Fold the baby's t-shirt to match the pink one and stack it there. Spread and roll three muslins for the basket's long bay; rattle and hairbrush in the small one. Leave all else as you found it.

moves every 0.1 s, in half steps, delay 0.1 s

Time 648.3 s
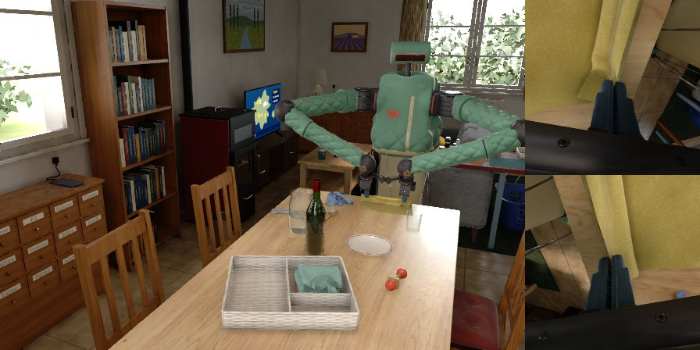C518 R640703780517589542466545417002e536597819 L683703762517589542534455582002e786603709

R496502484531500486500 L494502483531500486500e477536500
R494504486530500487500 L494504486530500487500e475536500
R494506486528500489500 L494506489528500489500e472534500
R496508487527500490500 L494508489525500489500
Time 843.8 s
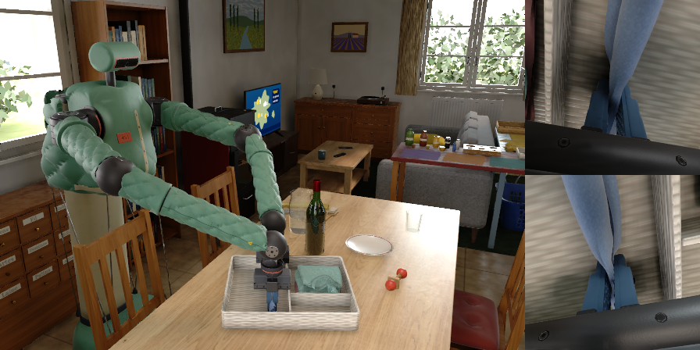C518 R514709540500600501600500498006e396602556 L515709580500600501400500503009e488606696

hold
R499494504499500501505 L500496503499500499505
hold
L499496504500500500500
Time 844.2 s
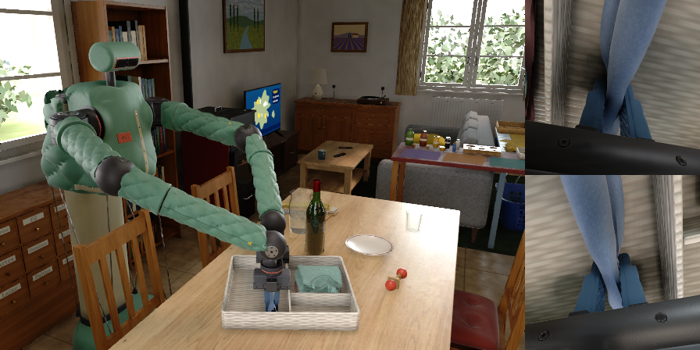C518 R513709540500600500600500498015e396602555 L515709580500600500400500503016e488605697

R499496501
R499496501500500500505 L499496501500500500505
R500496503
R503496503499500499505 L503496503500500500505
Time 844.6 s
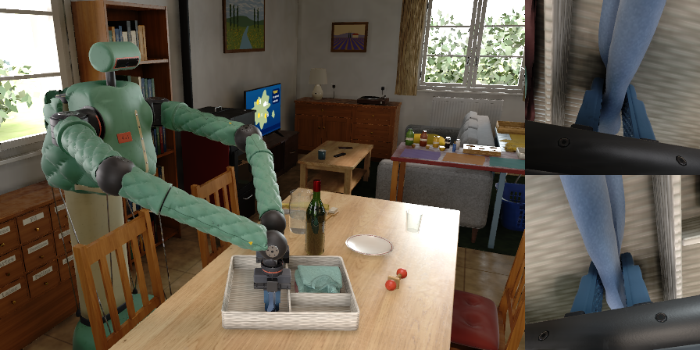C518 R513709540500600500600500498020e397602556 L515709580500600500400500503021e488605697

R503494503 L504494504
R504494501500500500505 L504494504500500500504
R504494501 L503496503
R503496503 L504496501
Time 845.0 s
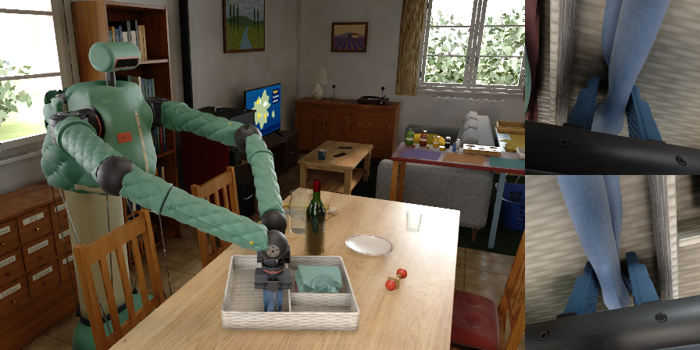C518 R514709540500600500600500498030e397602556 L515708580500600501400500503030e488606696

R503492503 L503492503
R503486503 L503488503
R503484503 L503486503
R500484503 L500484503
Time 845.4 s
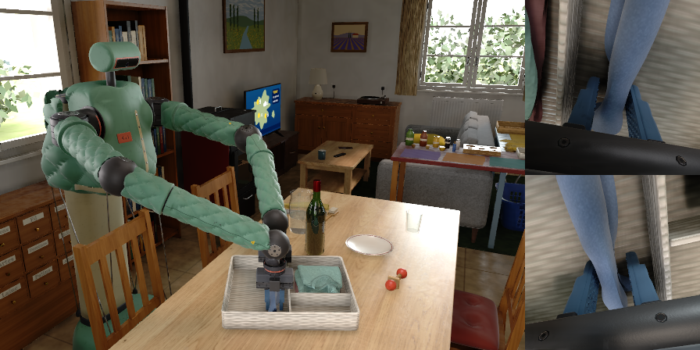C518 R515708540500600500600500498030e398602557 L516708580500600501400500503030e488605696

R500484503 L500484503
R501484501 L503484503
R501486501 L503484503
R501484501 L503484503
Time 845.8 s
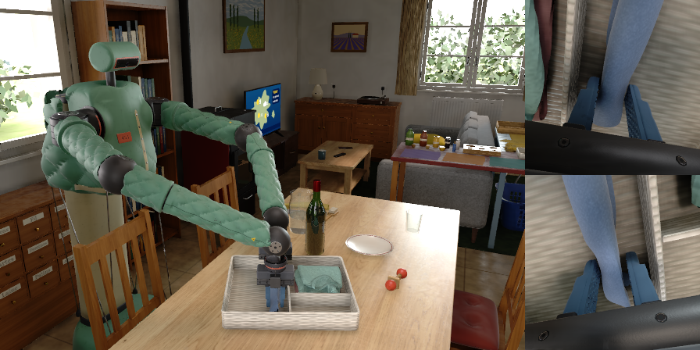C518 R516705540500600500600500498030e398601557 L517705580500600501400500503030e488604697

R500482503 L500482503
R500478503 L500480503
R500476503e525508520 L500476503e484506479
R501474501 L501476504500500500503
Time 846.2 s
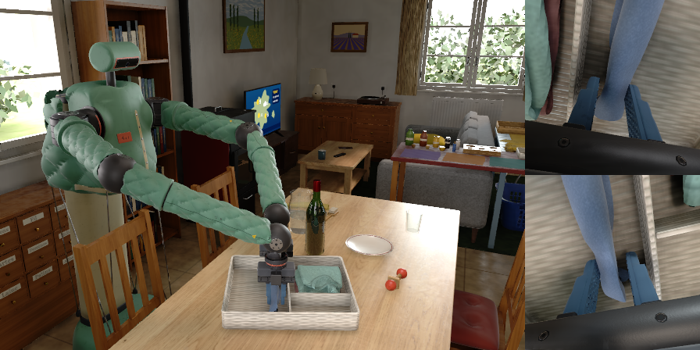C518 R516703540500600500600500498030e398600556 L517703580500600501400500503030e489603697

R503474503 L503476503
R500476503500500500504 L503478503500500500505
R497472503 L497470503
R493462501500500500507 L492460503
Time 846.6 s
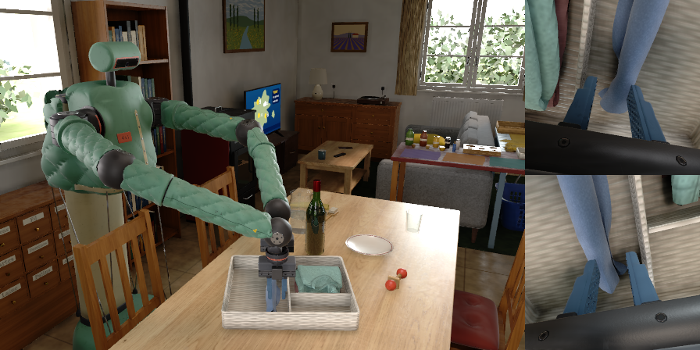C518 R517698540500600500600500498030e398597556 L518698580500600501400500503035e489599698

R490452501 L489454503
R487450504e508490506 L489454503500500500505e489490483
R487452504 L489454503e489490483
R492452503 L490452501
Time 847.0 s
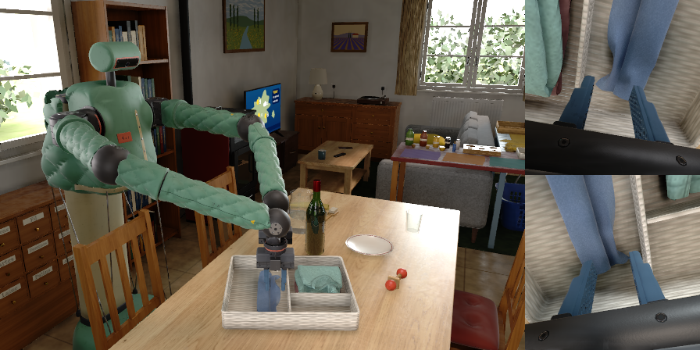C518 R515690540500600501600500498037e394592554 L516690580500600501400500503040e491594699

R493468501 L493468504
R497484503500500500503 L497484503
hold
hold
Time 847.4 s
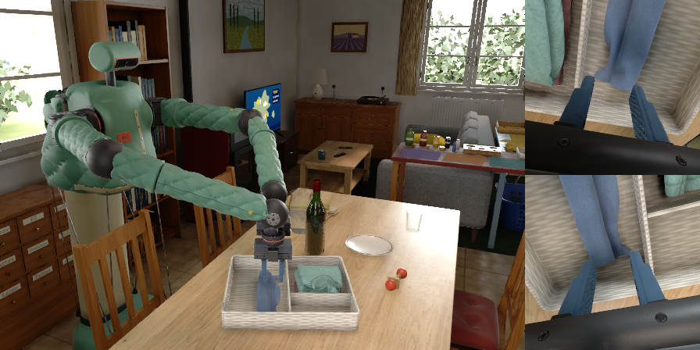C518 R514684540500600501600500498037e392588552 L515683580500600501400500503040e491590700

hold
hold
L499494504
hold
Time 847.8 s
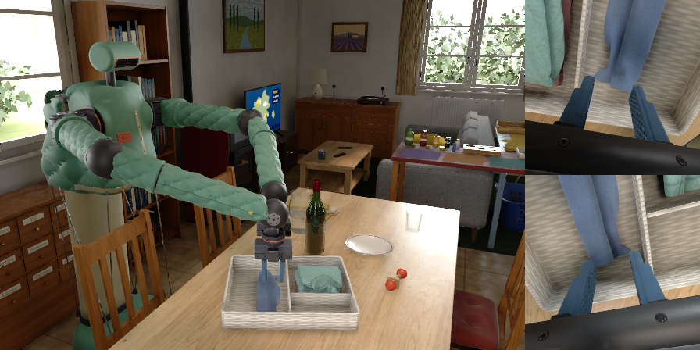C518 R514684540500600501600500498041e392588552 L515684580500600501400500503040e491590700

hold
hold
R487510501499500499500 L489516506499500499497
R476524499500500497496 L476536510499500499496
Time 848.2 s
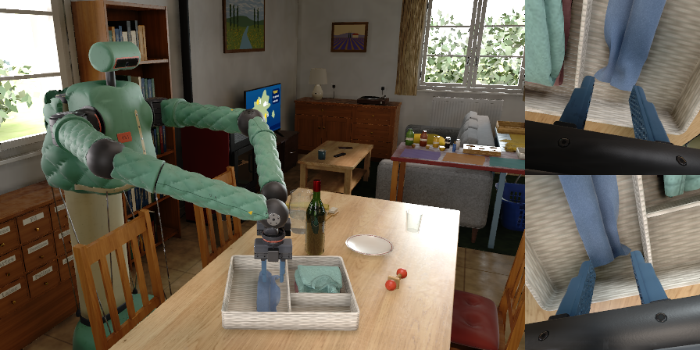C518 R514684540500600501600500498040e392588552 L515684580500600501400500503040e491590700

R472532494500500497500 L472544511500500497500
R473532496499500496494 L473542510500500497496
R473532496499500496500 L472542508e486534480
R472532497500500497500 L472544511
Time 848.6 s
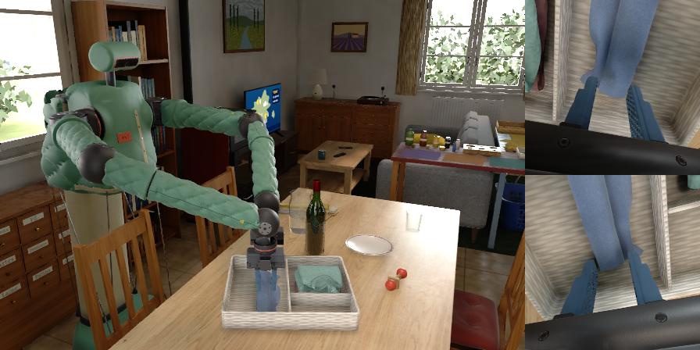C518 R508691539503600500600497498034e387591549 L510694582501600500400501503033e492594701

R475530497500500497500 L473542510500500497500
R476528499500500497500e503526503 L475542511
R483516497e506520506 L483530508
L494520506500500500497
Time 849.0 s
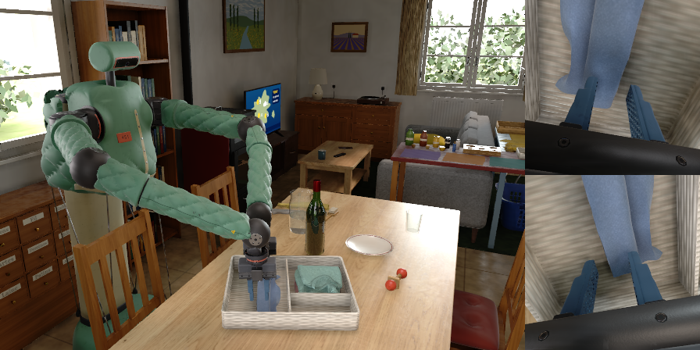C518 R503699538505600500600495498034e383593546 L504704584502600501400502503033e491597701

L500516503
L500514503
R499496504 L500512503
L499506501
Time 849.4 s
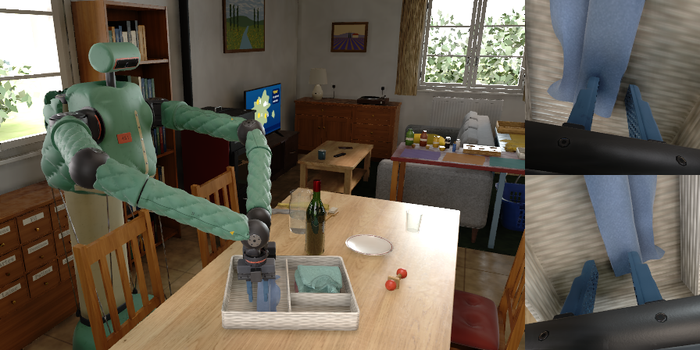C518 R503699537505600500600495498034e382593546 L504707584502600501400502503030e491601700

L497504503
L499506504e484520479
L499506504e484520479
Le486524483
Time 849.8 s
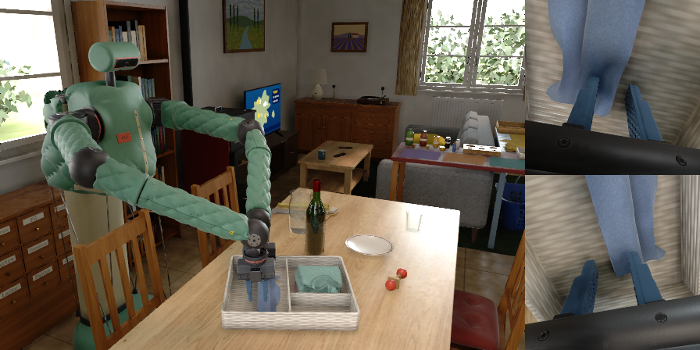C518 R503699538505600500600495498034e382593546 L504708584503600501400503503030e490601700

hold
hold
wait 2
R499494501
hold
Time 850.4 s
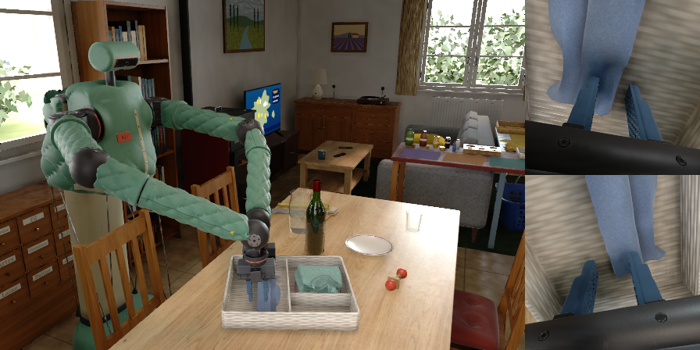C518 R503699538505600500600495498034e383593546 L504708584503600500400503503030e490600700

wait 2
L499504504
L499502504499500501496
L500502503
L503502503501500501495
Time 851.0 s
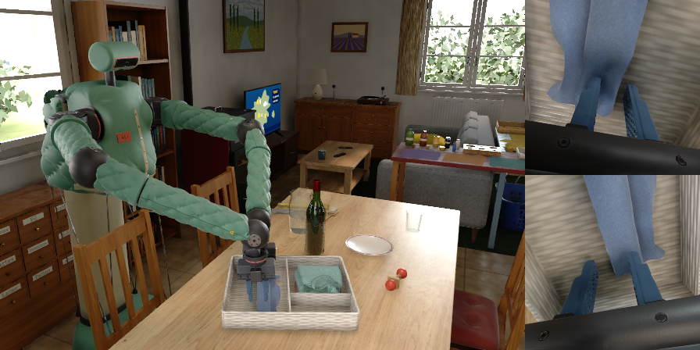C518 R503699537505600500600495498034e383593546 L504708584503600500400503503026e491600700

L503502503501500501500
L500502503500500500496
L503502503
L503502503500500503496
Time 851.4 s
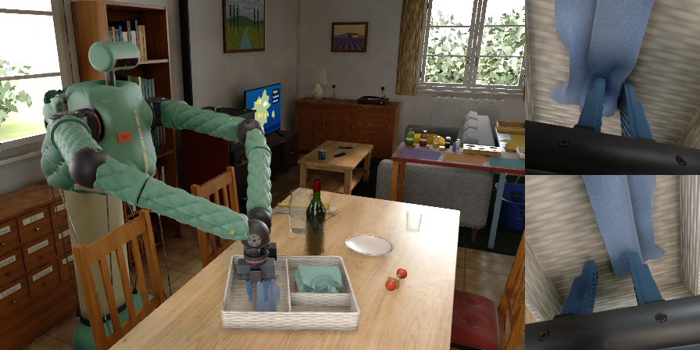C518 R503699537505600500600495498034e383593546 L505708584503600500400503502018e490600700

L504502504
L504502504500500500495
L504502504
L503502503500500500497
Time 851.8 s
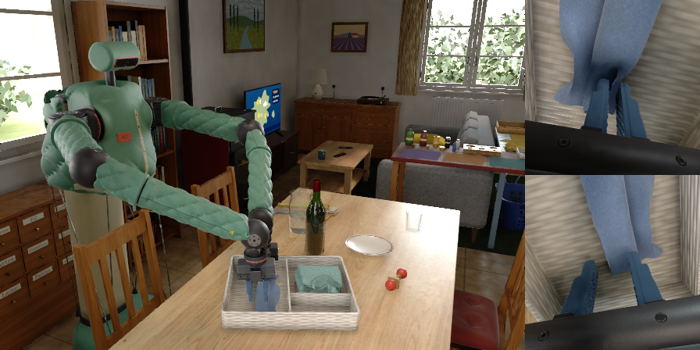C518 R503699537505600500600495498034e383593546 L506708584503600500400503502010e490601700

L503502503
L503500503
L504502504
L504502504
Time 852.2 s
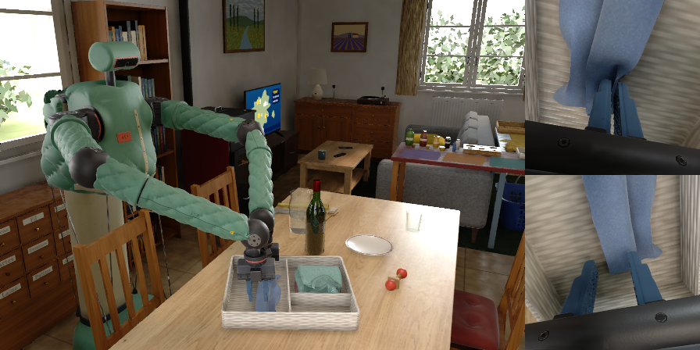C518 R503699537505600500600495498034e382593546 L507708583503600500400503502005e490601700

L503500503
L500496503
L499488504
L497480503500500500495
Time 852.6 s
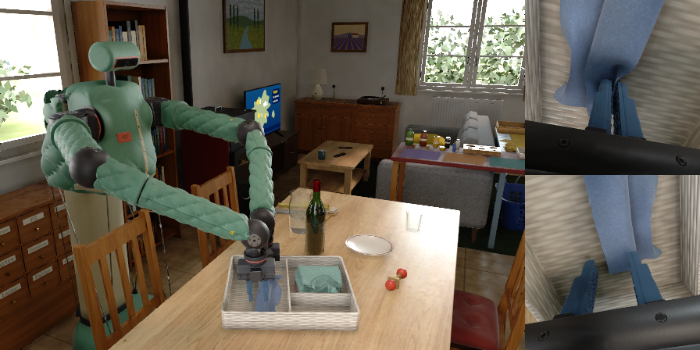C518 R503699537505600500600495498034e382593546 L507708584503600500400503502005e490601700

L497482503
hold
hold
hold
hold
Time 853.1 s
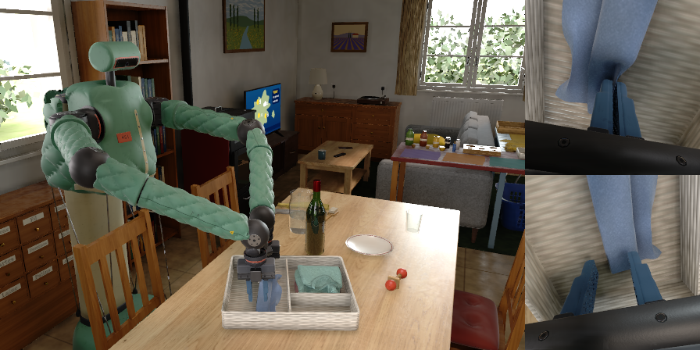C518 R503699537505600500600495498034e382593546 L507706584503600501400503502002e491600700

hold
L500488503
L501478504
L503472503
L501472501
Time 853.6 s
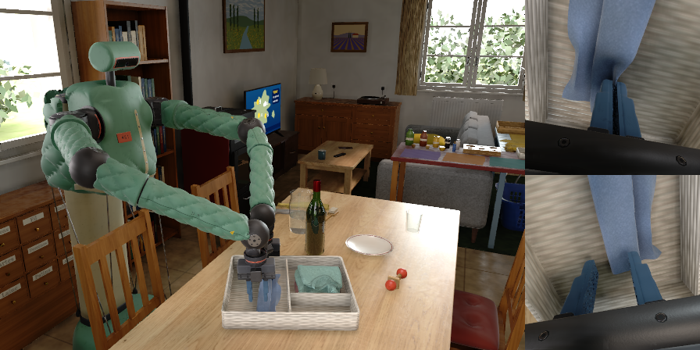C518 R503699537505600500600495498034e382593546 L508704584503600501400503502002e491599701

L501472501
L501474501
L500484503e489510483
Le487514479
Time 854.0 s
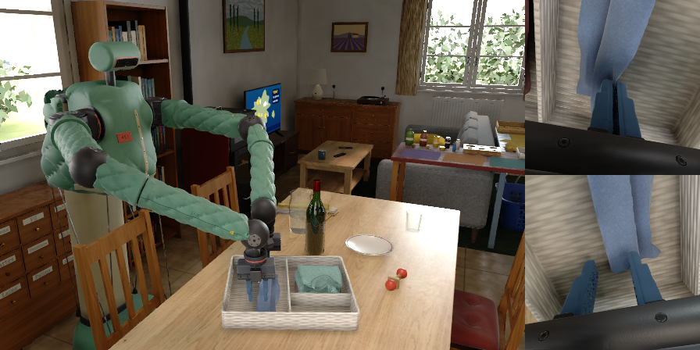C518 R503699537505600500600495498034e382593546 L508699583503600501400502502002e492596702

hold
hold
R500510508
R500524514
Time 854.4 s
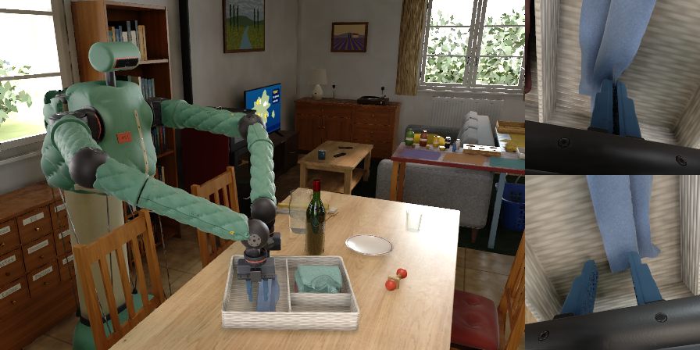C518 R503699537505600500600495498034e382593546 L508699583503600501400503502002e492595701

R499532518
R497530514
R499526510
R499518504499500499494
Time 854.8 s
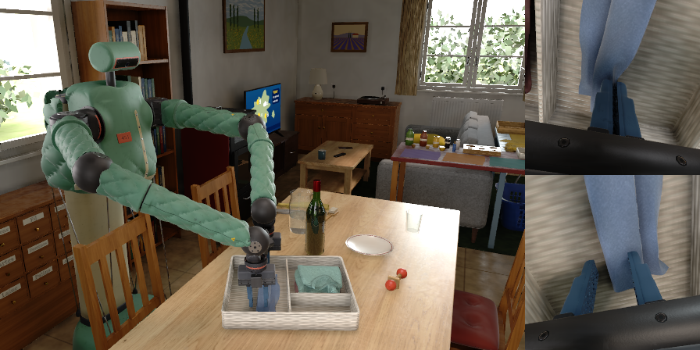C518 R503705540505600500600495498034e384597547 L508699584503600501400502502002e492595701

R500510503
R501502501500500500490
R503498503
R503498503500500500495
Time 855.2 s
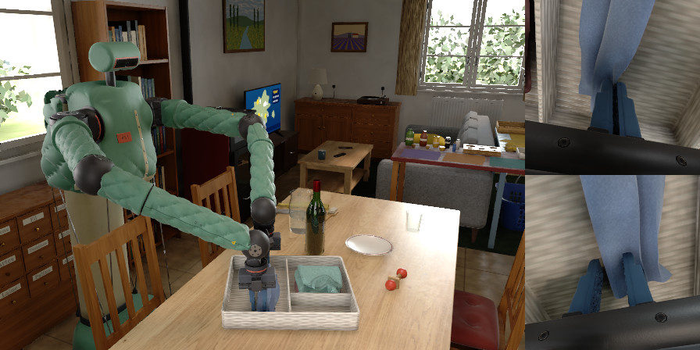C518 R504708540505600500600495498024e384599547 L508698584503600501400503502002e492595701

R506496503
R506496503500500500495
R504498504
R503498503500500500495
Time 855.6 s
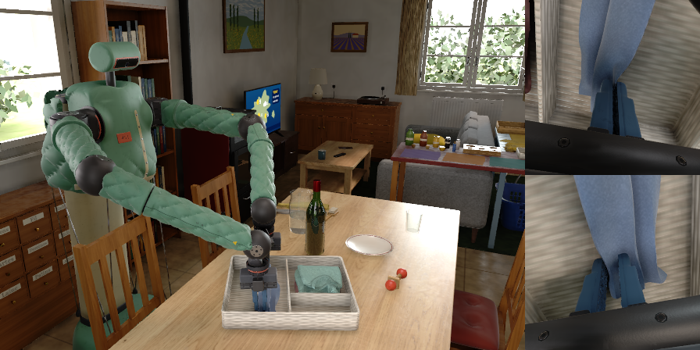C518 R505708540505600500600495498014e385599548 L508699583503600501400503502002e492595701

R504498501
R506498503499500501497
R506498503
R506500503
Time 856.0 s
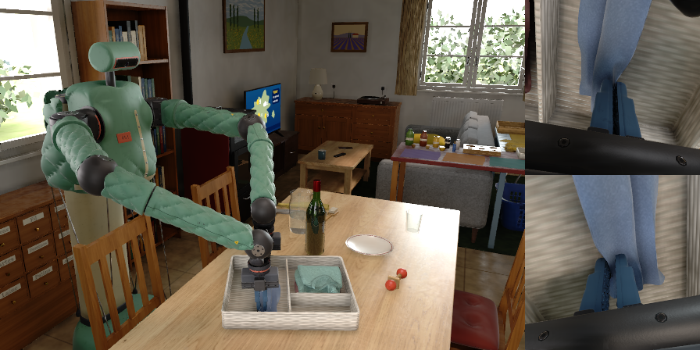C518 R506708540505600500600495498009e386599549 L508699584503600501400503502002e492595701

hold
R503500503
hold
R500496503
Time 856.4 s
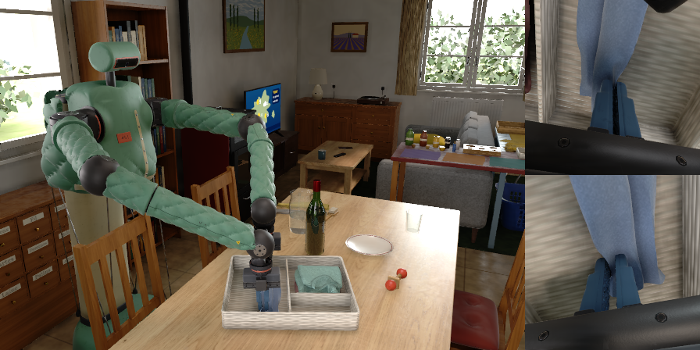C518 R507708540505600500600495498009e387600549 L508699584503600501400503502002e492595701

R496490501499500501500e520508514
R493484501499500504500
R494484503
R496492504500500503495
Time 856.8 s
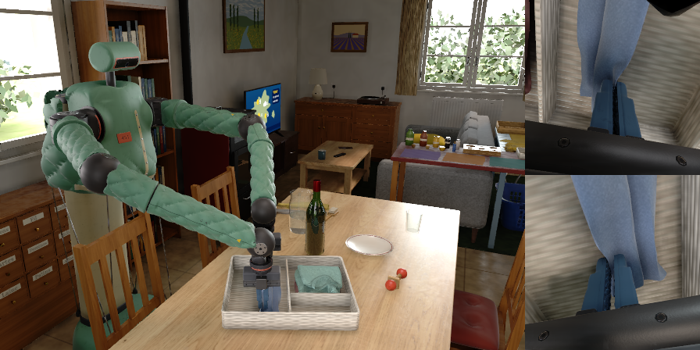C518 R506706540503600500600497498006e388598550 L508699583502600501400502502002e492595701

R497494503
hold
hold
hold
R486490500500500503500 L483520503500500503500
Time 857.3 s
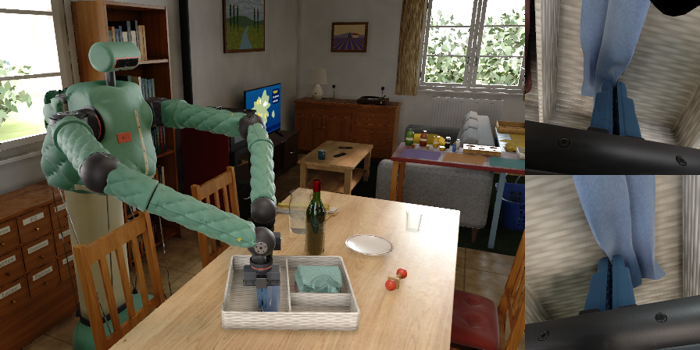C518 R506706540502600500600498498003e388598550 L508699584503600501400503502002e492595701

R472484497 L463538503500500506500
R452488497500500503500 L445532504
R434494501e467502482 L432512503e487516482
R425498504e459500479 L425500504e489506483
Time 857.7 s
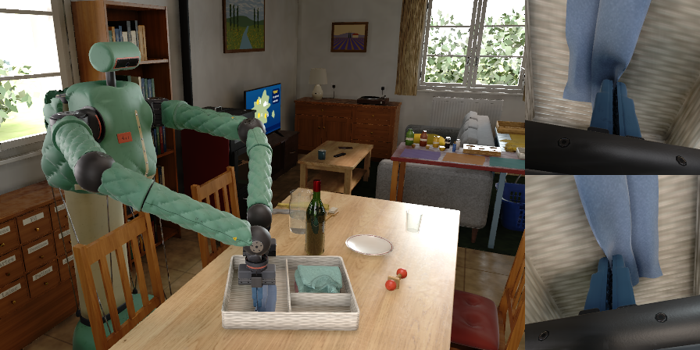C518 R502705540501600500600499498003e383596547 L503704584500600501400500502002e491599701

R431496504500500503500e466502483 L431496504499500501500e489510480
R462494504500500511500e507512504 L465494504500500511500
R496488501500500520500e551516525 L497490503500500520500
R516486504501500524500e575520538 L517488506501500524500
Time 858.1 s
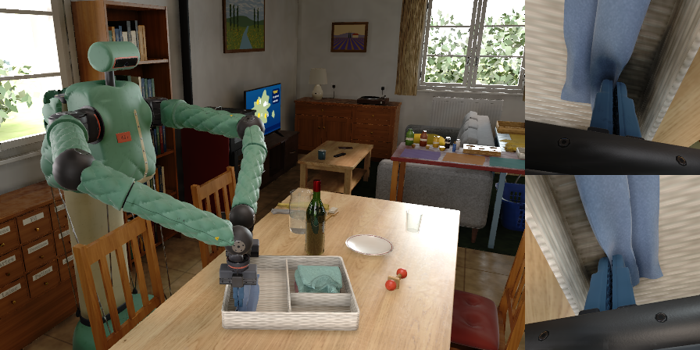C518 R488704540498600500600502498003e374593542 L489704584498600500400498503002e491597701

R517486503501500524500e575522541 L516488504500500525500
R514486503500500523500e578526544 L513486501500500523500
R513490501499500524500e579532551 L511492503500500523500
R513490501499500524500e585532557 L514490500500500523500
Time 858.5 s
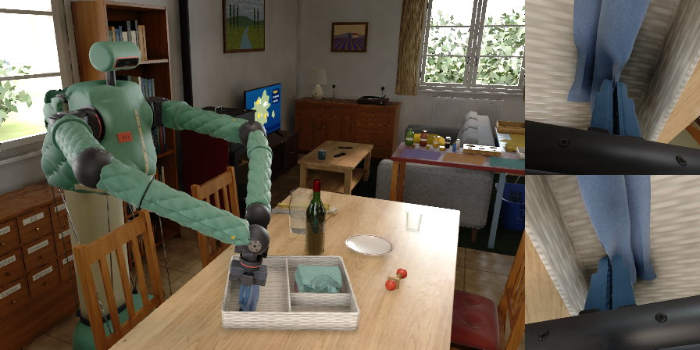C518 R491703540480598501598520498003e386593548 L492703584480598501402480502002e492603703

R516492501500500523500 L517494503500500523500
R517496503499500521500 L517498503501500521500
R514500503500500520500 L516498501500500520500
R514500503500500520500 L513500501499500518500
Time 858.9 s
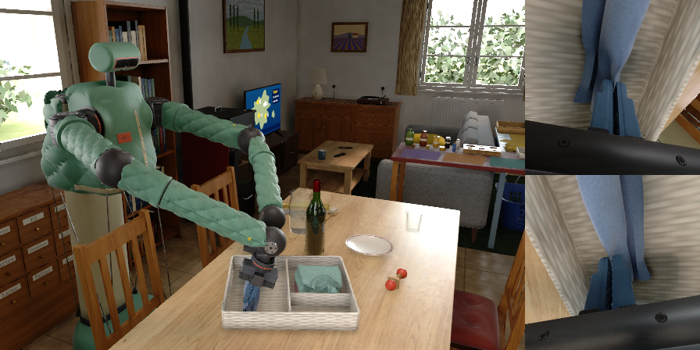C518 R494702539466594502594534498002e398597557 L495702584466594502406465502002e491611702

R516500501499500518500 L514500503500500517500
R517504503499500518500 L518506504501500518500
R520506503499498518500 L523508503500500517500
R518508504499498513500 L521510504500500511500
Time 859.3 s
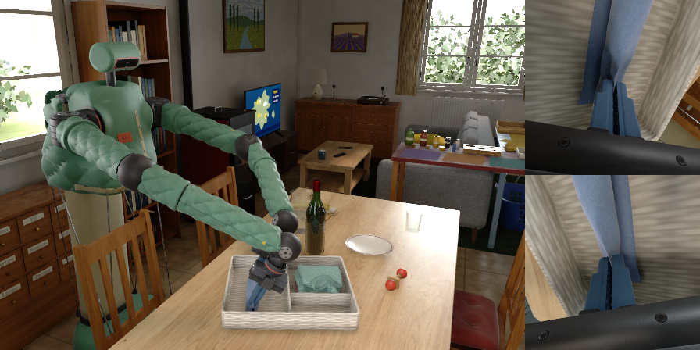C518 R498703539453588502588547498002e410604567 L499703584453588502412453502002e487617699

R516506507499500507500 L518508504500500506500
R504502504 L510502504500500503500
hold
hold
